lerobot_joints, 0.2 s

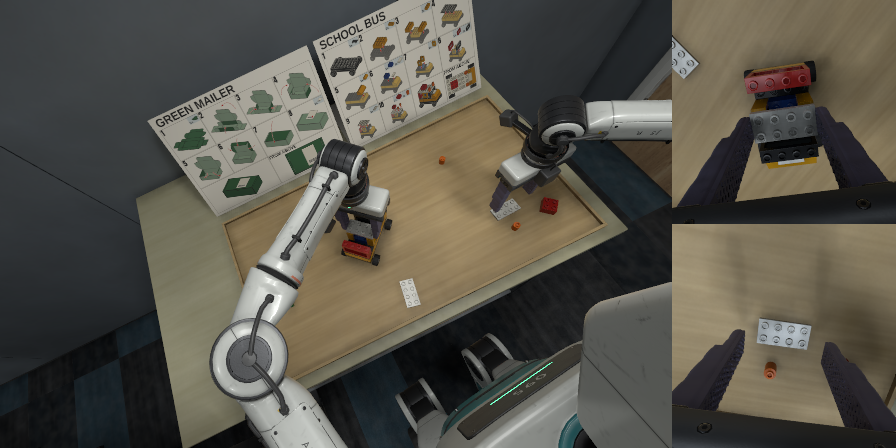R joints 109 64 -108 114 -83 86 52, 412 -301 73, 0 0 -100, -7 -100 0, 78. L joints 108 9 -106 69 112 -85 5, 526 31 121, 0 0 -100, 78 62 0, 63. Torso joints 282. Base. Camera 240 125 811, 42 -7 -90, -50 -85 -17
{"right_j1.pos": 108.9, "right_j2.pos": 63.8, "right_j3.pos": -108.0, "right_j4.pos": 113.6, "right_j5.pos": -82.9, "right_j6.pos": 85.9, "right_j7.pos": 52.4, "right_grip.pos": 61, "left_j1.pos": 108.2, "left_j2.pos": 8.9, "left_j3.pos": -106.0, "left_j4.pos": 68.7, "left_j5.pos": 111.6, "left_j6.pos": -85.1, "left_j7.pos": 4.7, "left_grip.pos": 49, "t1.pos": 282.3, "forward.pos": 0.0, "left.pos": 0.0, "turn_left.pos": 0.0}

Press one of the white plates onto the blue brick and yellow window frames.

{"right_j1.pos": 108.8, "right_j2.pos": 63.5, "right_j3.pos": -108.0, "right_j4.pos": 113.2, "right_j5.pos": -82.8, "right_j6.pos": 85.9, "right_j7.pos": 52.3, "right_grip.pos": 61, "left_j1.pos": 107.0, "left_j2.pos": 8.9, "left_j3.pos": -106.4, "left_j4.pos": 69.0, "left_j5.pos": 111.0, "left_j6.pos": -84.1, "left_j7.pos": 4.8, "left_grip.pos": 41, "t1.pos": 281.8, "forward.pos": 0.0, "left.pos": 0.0, "turn_left.pos": 0.0}
